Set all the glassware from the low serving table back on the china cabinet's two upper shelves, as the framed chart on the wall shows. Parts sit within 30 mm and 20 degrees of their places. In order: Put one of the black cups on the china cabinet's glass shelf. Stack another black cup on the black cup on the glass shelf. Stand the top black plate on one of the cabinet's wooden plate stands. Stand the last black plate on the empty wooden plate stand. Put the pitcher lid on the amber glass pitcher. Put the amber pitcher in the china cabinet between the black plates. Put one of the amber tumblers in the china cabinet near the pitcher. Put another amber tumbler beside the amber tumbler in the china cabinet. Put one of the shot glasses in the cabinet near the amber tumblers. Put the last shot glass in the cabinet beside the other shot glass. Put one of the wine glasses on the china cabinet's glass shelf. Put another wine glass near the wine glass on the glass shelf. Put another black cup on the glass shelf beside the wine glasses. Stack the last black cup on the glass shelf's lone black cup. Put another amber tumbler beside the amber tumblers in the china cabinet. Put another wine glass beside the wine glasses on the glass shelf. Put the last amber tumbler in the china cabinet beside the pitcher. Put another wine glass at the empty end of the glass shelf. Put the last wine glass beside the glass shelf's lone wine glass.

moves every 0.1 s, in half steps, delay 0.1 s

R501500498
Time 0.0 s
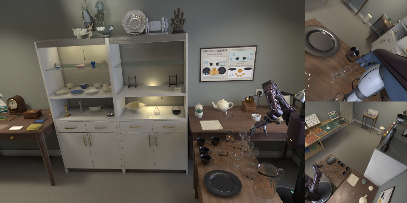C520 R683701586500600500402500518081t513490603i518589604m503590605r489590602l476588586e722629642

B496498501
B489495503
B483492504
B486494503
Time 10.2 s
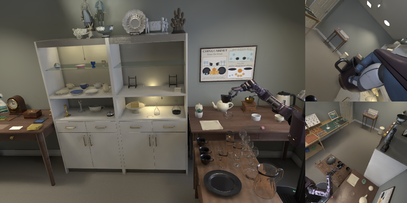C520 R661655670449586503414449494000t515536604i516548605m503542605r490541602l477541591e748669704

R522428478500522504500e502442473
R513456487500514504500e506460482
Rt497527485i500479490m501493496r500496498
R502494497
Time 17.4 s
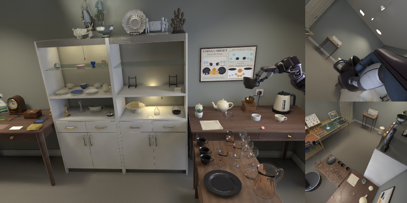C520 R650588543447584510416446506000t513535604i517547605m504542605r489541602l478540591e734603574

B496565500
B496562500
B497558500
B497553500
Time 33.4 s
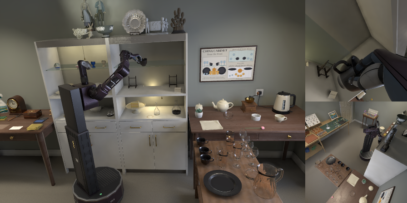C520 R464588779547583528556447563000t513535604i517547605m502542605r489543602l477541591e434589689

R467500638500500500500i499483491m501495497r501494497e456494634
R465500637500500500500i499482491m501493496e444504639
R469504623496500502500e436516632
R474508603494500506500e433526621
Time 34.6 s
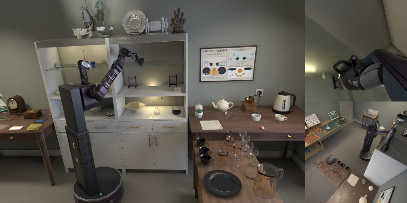C520 R456592820540589521561457567000t513535604i517547605m504542605r489543602l477541591e414592735

hold
R496496495500500500500
hold
hold
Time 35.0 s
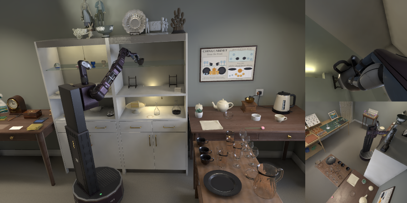C520 R456591820540589521561457567000t513535604i517547605m504542605r489543602l477541591e414592735

hold
hold
R496502500500498500500
R496504500
R497504498
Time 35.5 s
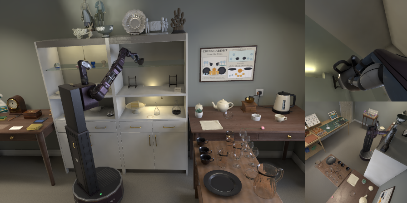C520 R455592820540589521561458567000t513535604i517547605m504542605r489543602l477541591e414592735

R498506499498500499500
R497498501500500500500
hold
hold
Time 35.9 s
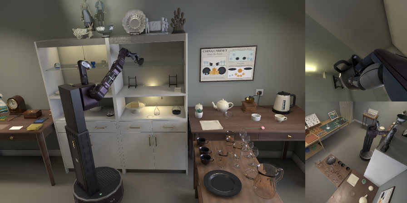C520 R455592820540589520560458568000t513535604i517547605m504542605r489543602l477541591e415592734

hold
hold
hold
R497496501498500499500t498522490i500485493m500494497
Rt499509497i500494498m500498499r501498499
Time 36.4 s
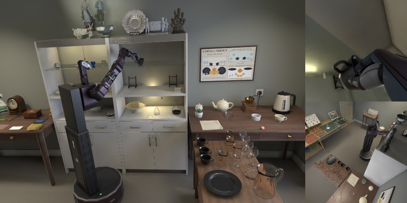C520 R455592820540589521560458568000t513535604i517547605m504542605r489543602l477541591e415592734

R496498500500500500500t500499500i499501500m500501500r500501500l500501500
Rt499499499i496505500m500503500r500502500l500503500
Rt499497499i498506500m500505500r500503499l499504500
R496494495501500498500t499485499i500514500m500512499r500516500l499518501
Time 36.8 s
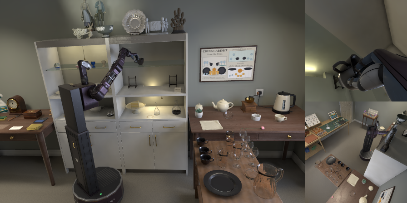C520 R455592820540590520560458568002t514532605i518549605m504544605r489545602l477543591e414592735

R491480488509500493500i500513500m500511500r499516499
R487466471515500486500t499490500i500507500m500512500r501514500
R492464439516500484500i500501500r501504500l501506499
R501472412514500488500
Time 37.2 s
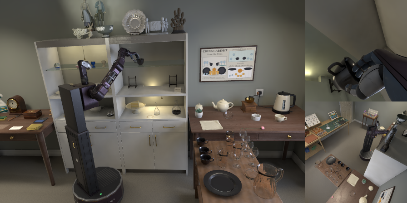C520 R454587817545585526557450565028t513519604i517561605m504557605r489561602l476559592e417589729

R513486396510500492500m499501500
R519496393505500496500i500499500e547492384
R521500394503500499500e538498388
R519498393503500499500
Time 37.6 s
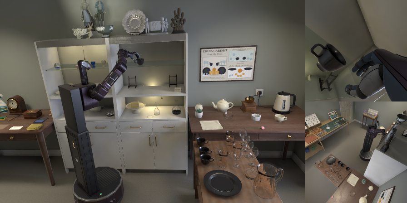C520 R458585797550581531554443561028t512519604i517560605m503560605r490560602l477561591e428586708

R518498395
R516498405501500498500
R509500441
R502500478
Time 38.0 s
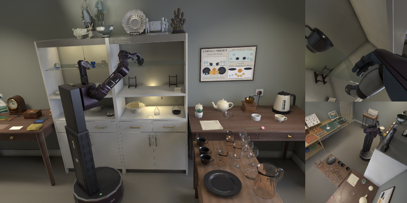C520 R462585777551579533554440560028t512519604i517559605m503560605r490560602l477561591e434588687

R497500501
hold
hold
hold
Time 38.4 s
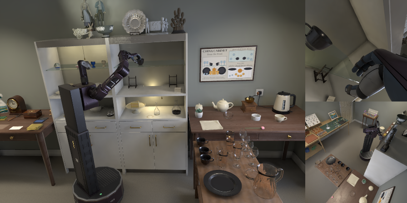C520 R462585776551580533554441560028t512519604i517559605m503560605r490560602l477561591e435589685

hold
R499498502
R499498502
hold
